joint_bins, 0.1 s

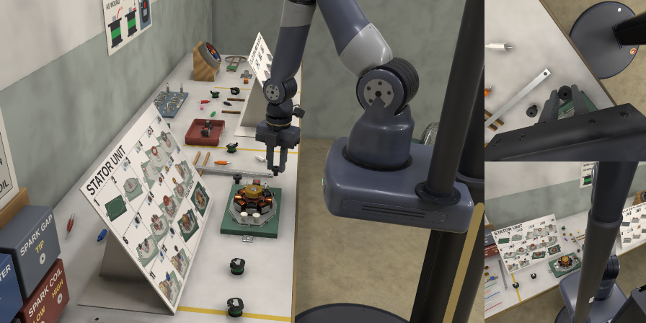R joints 21 45 124 1 11 -96, 313 -94 860, 0 1 -100, -96 27 1, 25. Torso joints 587. Base. Camera 148 1086 1483, 19 -87 -46, -97 -22 2

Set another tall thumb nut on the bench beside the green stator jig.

129 135 126 128 123 127 46 128 128 128 128
